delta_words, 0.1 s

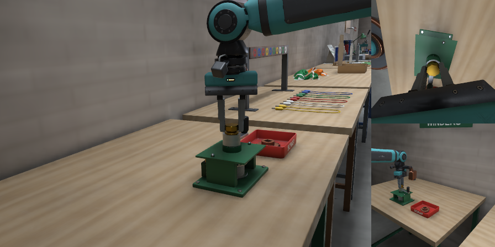R 96 174 701, 0 100 0, -98 0 18, 30. Camera 302, -1 23 97, 100 5 0

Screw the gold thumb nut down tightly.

R right 0 cw 14 close 30
